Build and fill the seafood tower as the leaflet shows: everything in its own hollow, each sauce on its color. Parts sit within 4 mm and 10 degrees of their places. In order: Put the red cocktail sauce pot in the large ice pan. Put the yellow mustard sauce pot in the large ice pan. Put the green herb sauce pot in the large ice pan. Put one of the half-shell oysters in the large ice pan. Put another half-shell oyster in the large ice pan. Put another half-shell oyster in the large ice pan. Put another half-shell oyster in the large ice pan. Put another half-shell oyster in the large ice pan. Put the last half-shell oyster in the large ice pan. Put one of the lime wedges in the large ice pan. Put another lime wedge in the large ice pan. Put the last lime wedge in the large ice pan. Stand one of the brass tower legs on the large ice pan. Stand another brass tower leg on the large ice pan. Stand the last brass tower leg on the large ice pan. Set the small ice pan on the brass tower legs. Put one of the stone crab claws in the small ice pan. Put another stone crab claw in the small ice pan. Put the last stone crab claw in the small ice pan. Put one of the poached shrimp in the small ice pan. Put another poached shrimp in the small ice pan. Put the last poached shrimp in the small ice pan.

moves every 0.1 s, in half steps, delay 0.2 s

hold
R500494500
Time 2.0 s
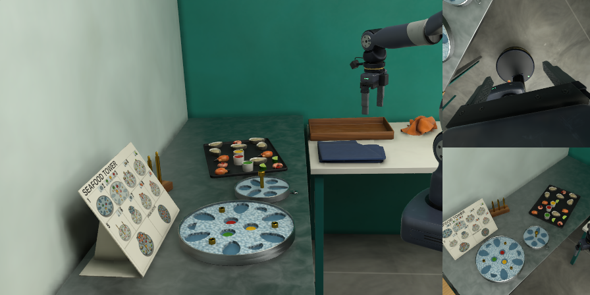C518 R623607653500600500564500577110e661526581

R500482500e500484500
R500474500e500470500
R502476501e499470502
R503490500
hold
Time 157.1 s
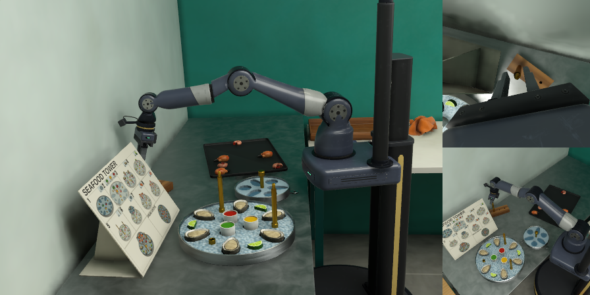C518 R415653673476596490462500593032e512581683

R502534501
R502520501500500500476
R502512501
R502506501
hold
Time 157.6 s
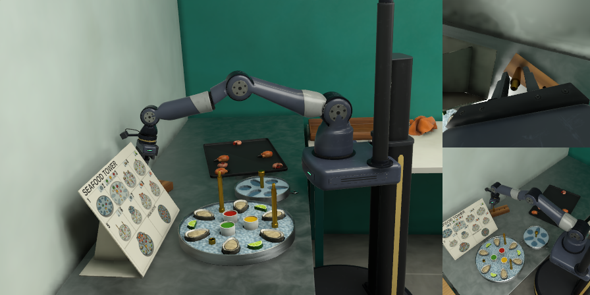C518 R415662674476596490462500593026e511585684

hold
hold
hold
R503480500
R503454500
R504416498
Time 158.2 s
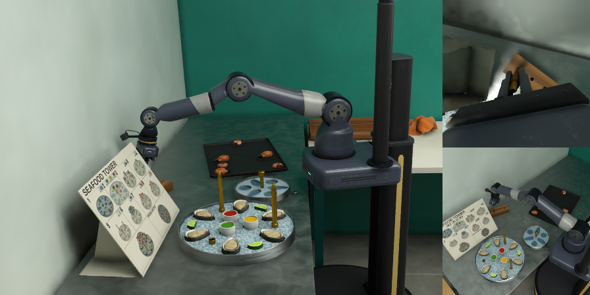C518 R415662674476596490462500593015e511584684

R507390491
R517376478
R528378461
R542392439
R554418421
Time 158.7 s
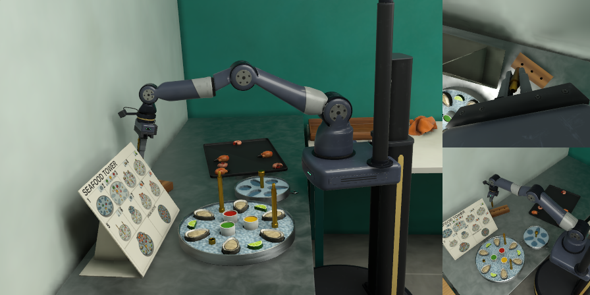C518 R418634669475596490462500593015e517571681

R564442405
R571464396
R574486393
R574502393
R574516393
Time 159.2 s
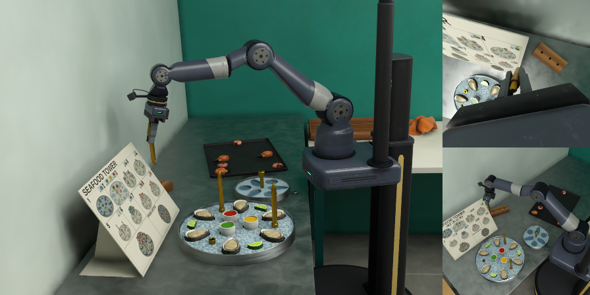C518 R435621643475596490462500593015e530554670

R573524394
R571530396
R571536396
R570542397
R572548399
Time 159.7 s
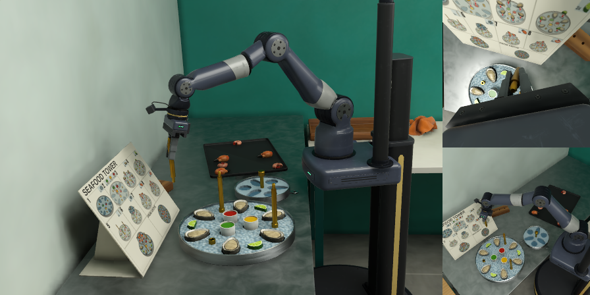C518 R454628614475596490462500593015e540549657

R570552400
R568554403
R564558408
R558556416497500500500
R542546439
